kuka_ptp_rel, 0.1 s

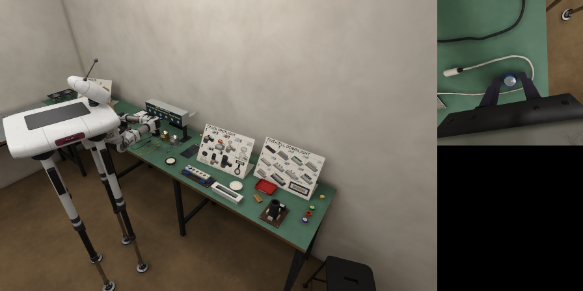R joints -19 86 -97 99 -95 84 14, 432 480 20, 1 0 -100, -97 -24 -1, 44. Torso joints 663. Base. Camera -98 -1475 1247, 51 64 -57, 78 -63 0

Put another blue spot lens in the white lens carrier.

GRIP(7.1)
